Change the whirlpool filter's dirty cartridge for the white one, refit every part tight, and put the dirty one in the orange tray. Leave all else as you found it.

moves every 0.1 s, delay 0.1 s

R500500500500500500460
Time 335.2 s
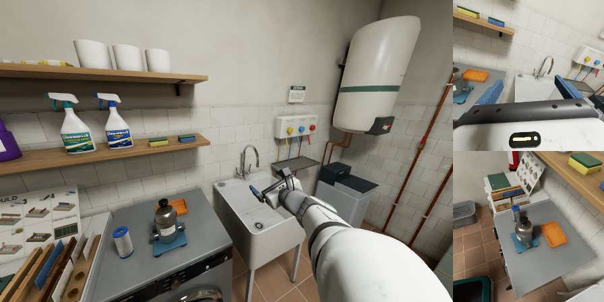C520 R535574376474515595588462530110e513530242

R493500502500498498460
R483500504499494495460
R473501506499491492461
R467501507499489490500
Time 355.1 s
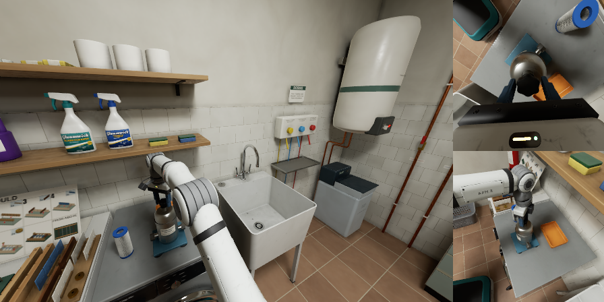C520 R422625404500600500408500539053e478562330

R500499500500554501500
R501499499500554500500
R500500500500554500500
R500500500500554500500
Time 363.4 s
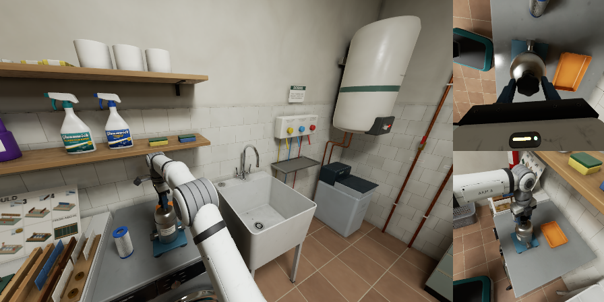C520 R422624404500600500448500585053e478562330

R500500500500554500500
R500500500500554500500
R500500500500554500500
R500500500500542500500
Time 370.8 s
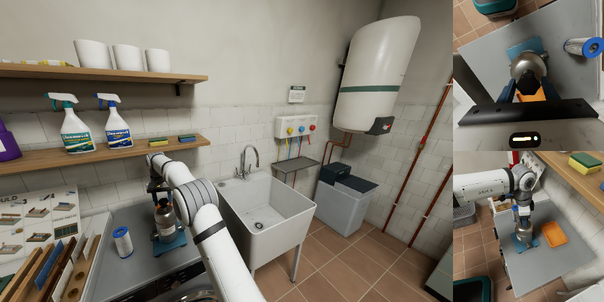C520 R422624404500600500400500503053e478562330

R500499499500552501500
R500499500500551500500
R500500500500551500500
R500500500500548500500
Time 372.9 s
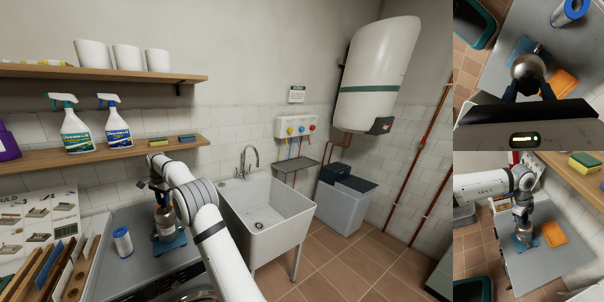C520 R422624404500600500407500536043e478562330

R500498501500449500500
R500498501500448500500
R500498501500448500500
R500498501500448500500
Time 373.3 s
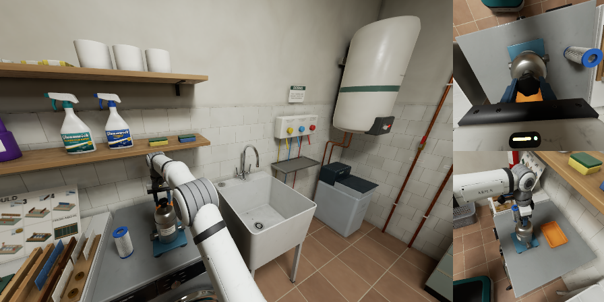C520 R422624404500600500409500459043e478562330

R500498500500448500500
R500498500500448500500
R500498500500449500500
R500498500500449500500
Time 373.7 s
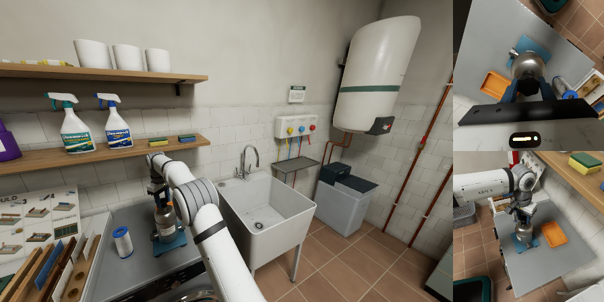C520 R422624404500600500473500404043e479561330

R500497500500448500500
R500497500500448500500
R500497500500448500500
R500497500500448500500
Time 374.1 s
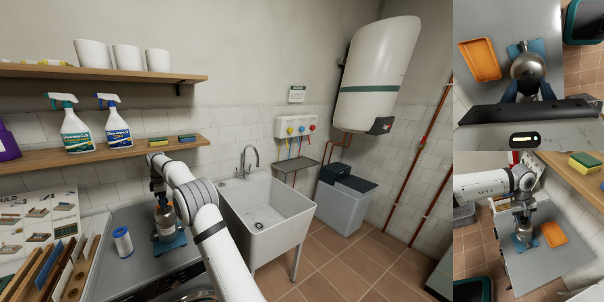C520 R422624404500600500549500413043e479561330

R500497500500448500500
R500497500500448500500
R500497500500449500500
R500497500500449500500
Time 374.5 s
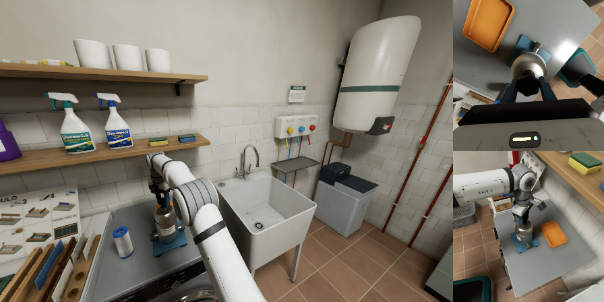C520 R422624404500600500593500464043e479562330

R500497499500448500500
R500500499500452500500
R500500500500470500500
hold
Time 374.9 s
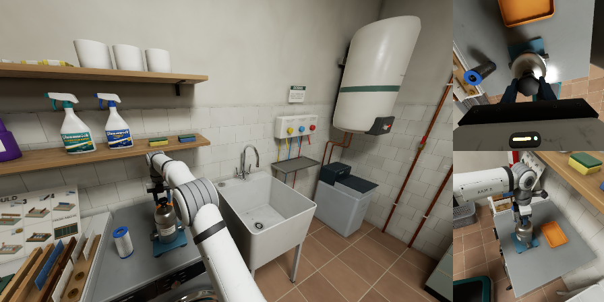C520 R422623404500600500594500535043e478561330

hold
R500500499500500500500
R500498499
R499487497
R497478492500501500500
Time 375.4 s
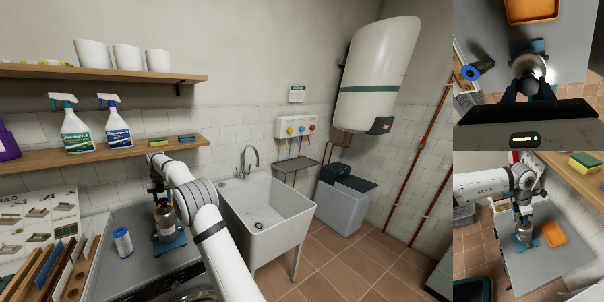C520 R422623404500600500592500538043e478562330

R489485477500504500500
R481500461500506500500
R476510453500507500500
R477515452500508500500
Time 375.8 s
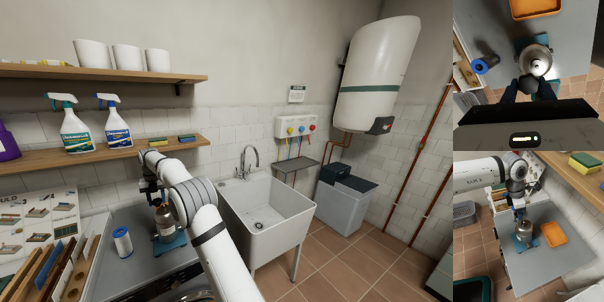C520 R417618394500600500594500533045e478557323

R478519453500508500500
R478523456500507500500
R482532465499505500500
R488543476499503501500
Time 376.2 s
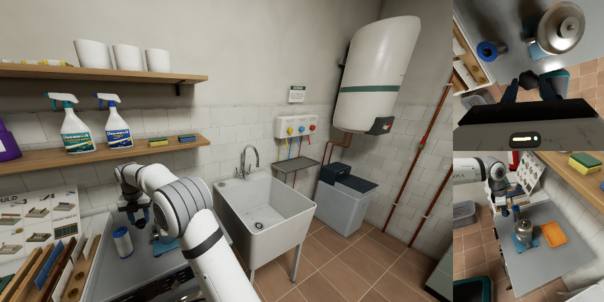C519 R406628372500600501598499521043e474551312

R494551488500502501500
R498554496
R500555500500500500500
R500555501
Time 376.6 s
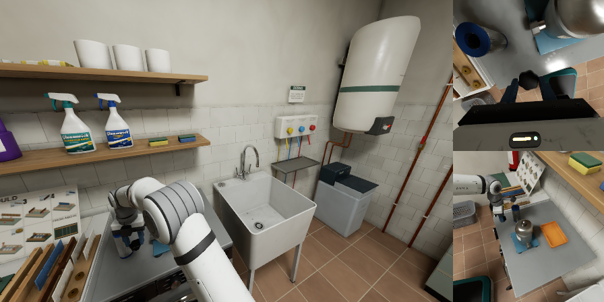C519 R404648368500600500598500519043e471554313

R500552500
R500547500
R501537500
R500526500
